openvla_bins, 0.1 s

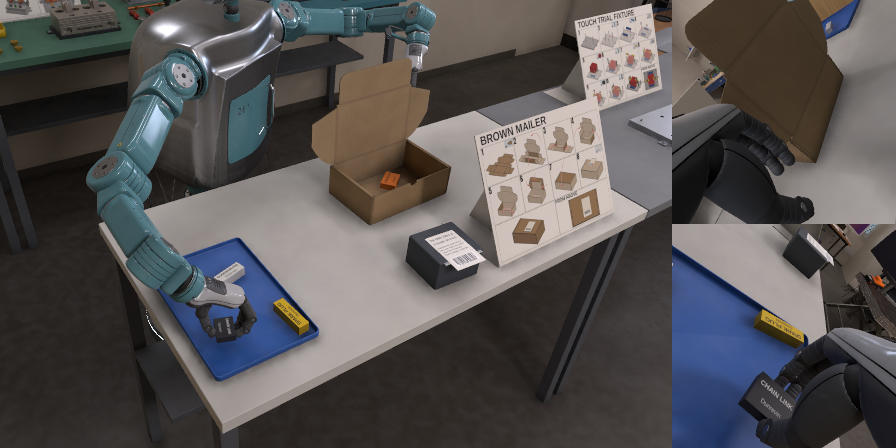R -204 192 1151, -6 80 60, 96 -13 27, 31, tips 15 24 124, 21 70 125, 4 70 125. L 198 -363 1759, -7 89 45, 8 -45 89, 36, tips 15 -21 125, 21 -72 126, 4 -72 125. Base. Camera 905, 6 -80 -60

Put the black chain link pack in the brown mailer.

132 113 124 128 128 128 42 128 128 128 128 128 128 128 128 128 128 128 128 128 128 128 96 128 128 128 128 128 128 128 128 128 128 128 128
